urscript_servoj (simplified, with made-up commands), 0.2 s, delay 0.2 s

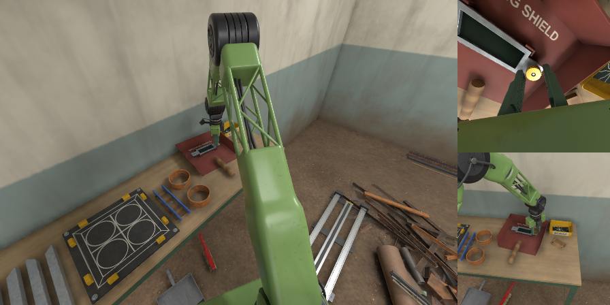R joints 5 45 97 0 38 107, 896 -72 847, 0 -1 -100, 93 -37 0, 34. Torso joints 591. Base. Camera 20 166 1523, 73 -26 -64, -34 -94 0
servoj([0.0841, 0.7879, 1.6973, -0.0087, 0.6577, 1.8732])
rq_move(172)
set_torso([0.591])
set_base([0.000, 0.000, 0.0000])

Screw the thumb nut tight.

servoj([0.0939, 0.7425, 1.6914, 0.0440, 0.7011, 1.9024])
rq_move(74)
set_base([0.000, 0.000, 0.0001])
